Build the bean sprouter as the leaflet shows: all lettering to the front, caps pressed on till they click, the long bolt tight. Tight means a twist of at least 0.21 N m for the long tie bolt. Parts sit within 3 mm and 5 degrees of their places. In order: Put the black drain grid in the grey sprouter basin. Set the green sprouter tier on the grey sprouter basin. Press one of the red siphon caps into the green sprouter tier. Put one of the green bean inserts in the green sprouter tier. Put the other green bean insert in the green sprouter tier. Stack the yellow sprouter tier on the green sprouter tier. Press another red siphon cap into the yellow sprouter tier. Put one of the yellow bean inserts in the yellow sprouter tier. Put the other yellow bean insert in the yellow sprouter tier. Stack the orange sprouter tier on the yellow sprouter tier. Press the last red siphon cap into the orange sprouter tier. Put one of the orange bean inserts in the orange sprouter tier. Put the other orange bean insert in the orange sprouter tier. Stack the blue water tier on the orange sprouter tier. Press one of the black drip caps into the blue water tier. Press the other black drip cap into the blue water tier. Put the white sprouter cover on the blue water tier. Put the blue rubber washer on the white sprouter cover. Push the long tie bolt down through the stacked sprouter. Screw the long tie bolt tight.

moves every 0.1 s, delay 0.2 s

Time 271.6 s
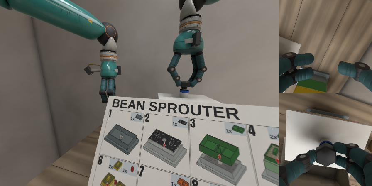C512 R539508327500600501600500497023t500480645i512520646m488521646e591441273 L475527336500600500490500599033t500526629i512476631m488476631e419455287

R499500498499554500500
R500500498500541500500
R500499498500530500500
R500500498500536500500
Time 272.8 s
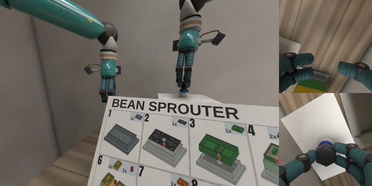C512 R539508327500600501436501423023t500480645i512519646m488520646e584430270 L475527336500600500490500599033t500526629i512476631m488476631e419455286

R498500499500556500500e486487496
R498500499500552500500
R499500499500545500500
R499499500499532500500
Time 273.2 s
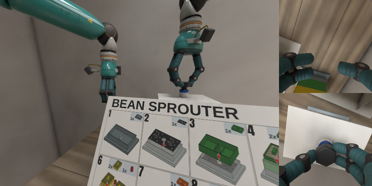C512 R539508327500600501400500496023t500480645i512519646m488520646e580425269 L475527336500600500490500599033t500526629i512476631m488476631e419455287

R499500500499519500500t500519492i500487496m500485495
R499500500500509500500t500507498i500496499m500495499
Rt500499500i500501500m500501500
Rt500498500i500502500m500502500
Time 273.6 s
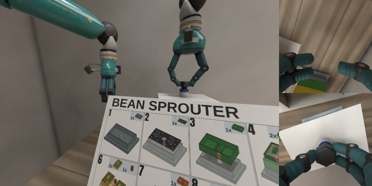C512 R539507327500600500410500544023t500480645i512519646m488520646e576422268 L475526336500600500490500599033t500526629i512476631m488476631e419454287

R500500500t500497500i500503500m500503500
Rt500497500i500504500m500504500
Rt500493500i500507500m500506500
hold
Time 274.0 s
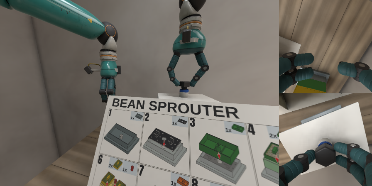C512 R539507327500600501411500546028t500477645i512521646m488522646e576422268 L475526336500600500490500599033t500526629i512476631m488476631e419455287

Rt500496500
hold
Ri500501501
hold
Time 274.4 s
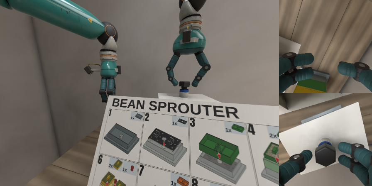C512 R539507327500600501411500546041t500470646i512528646m488529647e576422268 L475526336500600500490500599033t500526629i512476631m488476631e419455287

hold
R499500499500492500500
R499499499500481500500
R500499499500465500500
R500500500500452500500
R500501500500446500500
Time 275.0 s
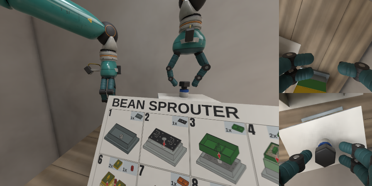C512 R539507327500600501406500534042t500470646i512529647m488529647e577423268 L475526336500600500490500599033t500526629i512476631m488476631e419455287

R500500501501444500500
R501500500500444500500e510510503
R501500500500444500500
R500500500500444500500
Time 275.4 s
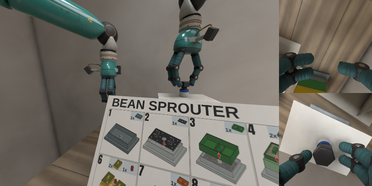C512 R539507327500600501405500470042t500470646i512529647m488529647e582427269 L475526336500600500490500599033t500526629i512476631m488476631e419455287

R500501500500444500500
R500500501500443500500e506509503
R500500500500443500500
R500500500500444500500
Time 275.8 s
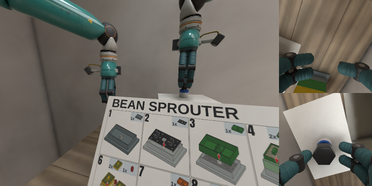C512 R539508327500600501468501405042t500470646i512529647m488529647e586432271 L475527336500600500490500599033t500526629i512476631m488476631e419455287

R500500500500444500500
R500500500500444500500e505508502
R500500500500444500500
R500500500500444500500
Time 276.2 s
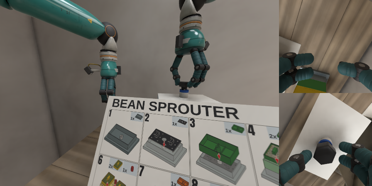C512 R539508327500600501540500408042t500470646i512529647m488529647e589436272 L475527336500600500490500599033t500526629i512476631m488476631e419455287

R500500500501444500500
R500500500500444500500e504506501
R501500500500444500500
R500500501500444500500
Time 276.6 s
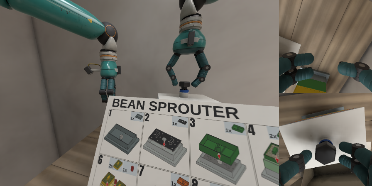C512 R539507327500600501597500477042t500470646i512529647m488529647e591440273 L475527336500600500490500599033t500526629i512476631m488476631e419455287

R500500501500444500500
R500500500500444500500e501506502
R500500500500444500500
R500500500500445499500
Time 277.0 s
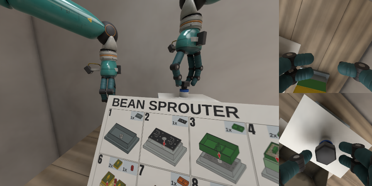C512 R539507327500600501582500557042t500470646i512529647m488529647e593444274 L475526336500600500490500599033t500526629i512476631m488476631e419454287

R500501500500450499500
R500500500500464500500
R500500499500479500500
R500500499500490500500
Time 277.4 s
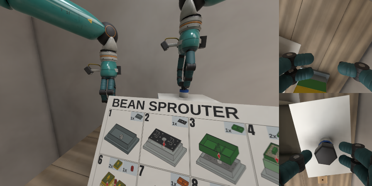C512 R539508327501600501517499599042t500470646i512529647m488529647e593447275 L475527336500600500490500599033t500526629i512476631m488476631e419455287

hold
hold
Rt500504500i500495500m500496500
Rt500512500i500487500m500488500
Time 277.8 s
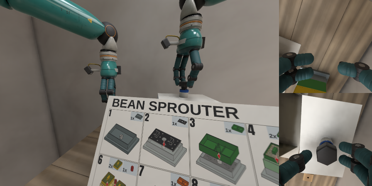C512 R539508327500600501497499600042t500470646i512529647m488529647e594448275 L475526336500600500490500599033t500526629i512476631m488476631e419455287

Rt500512500m500488500
Rt500503499i500497499m500497499
Rt500507496i500493496m500494497
Rt500517492i500486494m500487495
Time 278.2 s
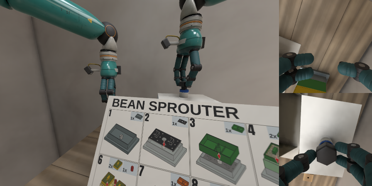C512 R539508327500600501497499600026t500478646i512522648m488522647e594448275 L475527336500600500490500599033t500526629i512476631m488476631e419455287

R499500500500501500500t500522490i500481493m500483493
R500499500500508500500m500483494e499495499
R500499500500518500500t500522490i500480493m500481493
R500499500500534500500m500482494
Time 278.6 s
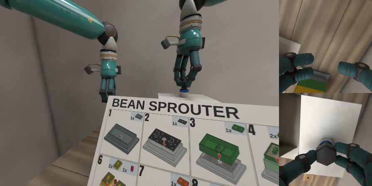C512 R539508327500600501498499600023t500480644i512521646m488521646e594448275 L475526336500600500490500599033t500526629i512476631m488476631e419455287

R500499500500549501500
R500499500500555501500
R500499499500556500500e497490497
R500499499500556500500
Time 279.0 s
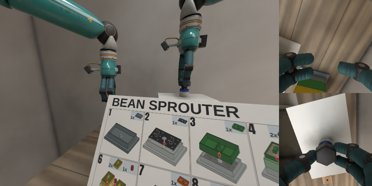C512 R539507327500600501534499594023t500480644i512520646m488520646e593445275 L475526336500600500490500599033t500526629i512476631m488476631e419454287

R500499499500556500500
R500499499500557500500
R500499499500557500500e496490497
R500499499500556501500
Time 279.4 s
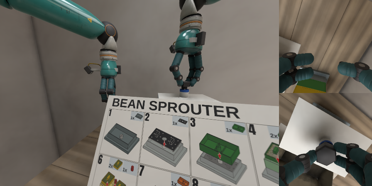C512 R539508327500600501596500529023t500480644i512520646m488520646e592442274 L475526336500600500490500599033t500526629i512476631m488476631e419454287

R500499499500556501500
R500500499500557500500e495490497
R500500499500554500500
R500499499500541500500
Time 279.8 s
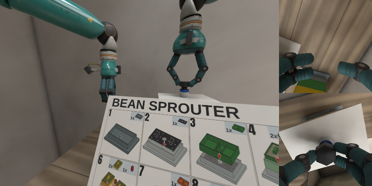C512 R539508327500600501586501448023t500480644i512520646m488520646e591439273 L475526336500600500490500599033t500526629i512476631m488476631e419454287

R500499499500530501500
R500500499500536500500
R500500499500548500500e494490497
R500500498500555500500
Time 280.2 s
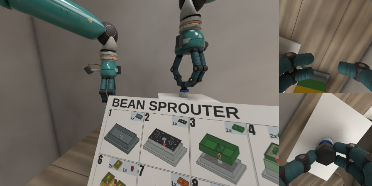C512 R539508327500600501538501408023t500480644i512520646m488520646e589436272 L475527336500600500490500599033t500526629i512476631m488476631e419455287

R500500498500556500500
R500500498499556500500e492489496
R500500498499556501500
R499500498500557500500
